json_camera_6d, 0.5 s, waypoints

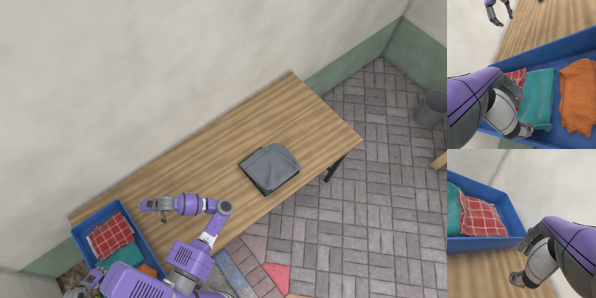R -399 330 1826, -9 34 93, -99 -16 -4, 40, tips 15 20 124, 21 74 125, 4 74 125, -13 75 122. L -615 659 1712, -4 43 90, -35 84 -42, 40, tips 14 -20 124, 21 -75 125, 4 -74 125, -13 -75 121. Base. Camera 1983, -5 -43 -90
{"right": {"position": [-0.399, 0.330, 1.826], "rotation": [-0.135, 0.926, -0.353, -0.987, -0.158, -0.036], "gripper": 0.040, "thumb": [0.015, 0.020, 0.124], "index": [0.021, 0.074, 0.125], "middle": [0.004, 0.074, 0.125], "ring": [-0.013, 0.075, 0.122]}, "left": {"position": [-0.615, 0.659, 1.712], "rotation": [0.935, 0.336, -0.117, -0.353, 0.836, -0.420], "gripper": 0.040, "thumb": [0.014, -0.020, 0.124], "index": [0.021, -0.075, 0.125], "middle": [0.004, -0.074, 0.125], "ring": [-0.013, -0.075, 0.121]}, "base": [0.000, 0.000, 0.000]}

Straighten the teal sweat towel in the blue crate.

{"right": {"position": [-0.396, 0.330, 1.819], "rotation": [-0.135, 0.926, -0.353, -0.987, -0.158, -0.036], "gripper": 0.051, "thumb": [0.015, 0.012, 0.124], "index": [0.021, 0.081, 0.125], "middle": [0.004, 0.081, 0.125], "ring": [-0.013, 0.082, 0.122]}, "left": {"position": [-0.620, 0.690, 1.673], "rotation": [0.992, 0.128, -0.017, -0.123, 0.899, -0.421], "gripper": 0.051, "thumb": [0.015, -0.013, 0.124], "index": [0.021, -0.081, 0.125], "middle": [0.004, -0.081, 0.125], "ring": [-0.013, -0.082, 0.121]}, "base": [0.000, 0.000, 0.000]}
